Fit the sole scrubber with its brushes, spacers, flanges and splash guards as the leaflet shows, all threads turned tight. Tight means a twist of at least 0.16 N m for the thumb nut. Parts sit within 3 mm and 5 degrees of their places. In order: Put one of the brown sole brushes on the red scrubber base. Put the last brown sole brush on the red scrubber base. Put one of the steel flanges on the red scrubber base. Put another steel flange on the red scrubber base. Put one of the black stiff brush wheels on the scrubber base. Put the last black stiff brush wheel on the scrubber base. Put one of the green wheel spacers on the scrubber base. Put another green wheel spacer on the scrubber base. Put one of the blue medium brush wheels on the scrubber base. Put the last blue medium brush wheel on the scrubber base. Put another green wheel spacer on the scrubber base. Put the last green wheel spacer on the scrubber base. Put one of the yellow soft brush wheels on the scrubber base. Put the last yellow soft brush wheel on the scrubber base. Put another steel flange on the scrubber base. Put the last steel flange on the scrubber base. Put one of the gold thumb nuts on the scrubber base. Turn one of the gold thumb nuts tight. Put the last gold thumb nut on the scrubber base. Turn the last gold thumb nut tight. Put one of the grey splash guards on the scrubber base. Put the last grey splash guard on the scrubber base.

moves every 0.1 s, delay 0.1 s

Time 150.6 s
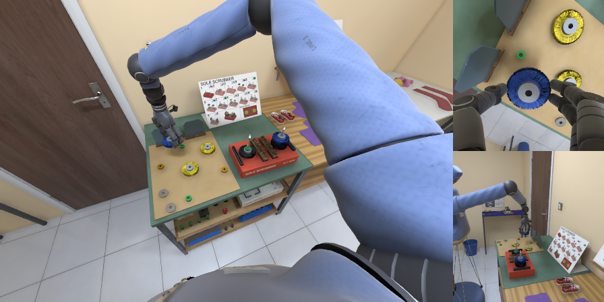C548 R432640397500600500576501435081t500448676i515550678m485551678e529511374 E488547

R552482494499510499500e551489502
R551482494500510499500e551489500
R551482494500510499500e551492499
R551481494499510500500e552490496
R552483494499510499500
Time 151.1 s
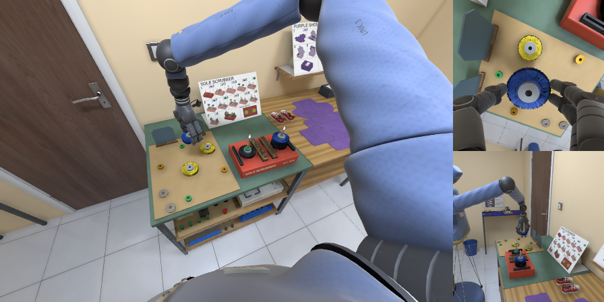C548 R459631395499600501563501422081t500448676i515550678m485551678e557504374 E488547

R552483494499510499500
R551482494499510499500
R552482494499510499500e551493488
R552482494500510499500e550492485
R551482493500510499500e550494483
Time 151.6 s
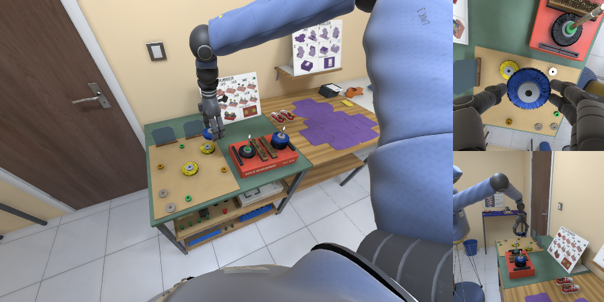C548 R487622392500600500548500412081t500448676i515550678m485551678e585499368 E488547

R551482494499509499500e550497482
R551482494499508499500e550497480
R552484494499507499500e550498478
R551488494500505499500e548502478
R546496495500503499500e542507481
